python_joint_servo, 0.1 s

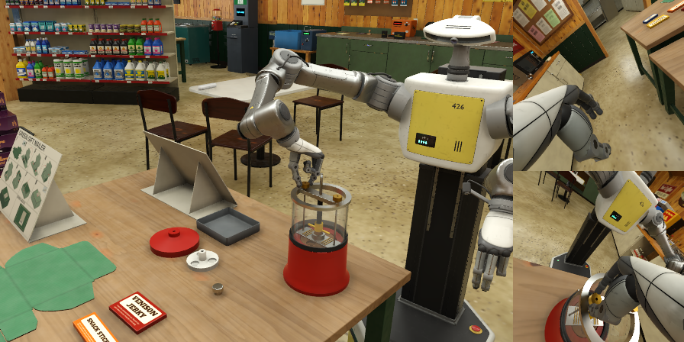R joints 99 58 -110 75 -33 90 52, 580 -224 294, 1 1 -100, -86 51 0, 9, tips 16 32 134, 17 68 135, 7 47 69, -11 45 61. L joints 42 63 -47 130 37 -89 77, 600 273 204, 0 0 -100, -98 -17 0, 56, tips 13 -15 134, 26 -87 135, 7 -87 135, -11 -43 72. Torso joints 681. Base. Camera 1568 411 794, -72 -59 -37, -64 77 0
right.servo_j([1.721, 1.019, -1.922, 1.311, -0.584, 1.573, 0.900])
right.gripper.move(0.009)
right.move_thumb(0.016, 0.032, 0.134)
right.move_index(0.017, 0.068, 0.135)
right.move_middle(0.007, 0.047, 0.069)
right.move_ring(-0.011, 0.045, 0.061)
left.servo_j([0.735, 1.096, -0.824, 2.265, 0.652, -1.550, 1.345])
left.gripper.move(0.056)
left.move_thumb(0.013, -0.015, 0.134)
left.move_index(0.026, -0.087, 0.135)
left.move_middle(0.007, -0.087, 0.135)
left.move_ring(-0.011, -0.043, 0.072)
torso.move(0.681)
base.move(0.000, 0.000, 0.000)

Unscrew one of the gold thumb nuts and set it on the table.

right.servo_j([1.746, 0.908, -1.909, 1.241, -0.760, 1.785, 0.551])
right.gripper.move(0.000)
right.move_thumb(0.016, 0.048, 0.129)
right.move_index(0.019, 0.052, 0.130)
right.move_middle(0.007, 0.048, 0.068)
right.move_ring(-0.011, 0.046, 0.060)
left.servo_j([0.735, 1.097, -0.823, 2.266, 0.653, -1.549, 1.346])
left.move_index(0.026, -0.086, 0.135)
left.move_ring(-0.011, -0.044, 0.071)
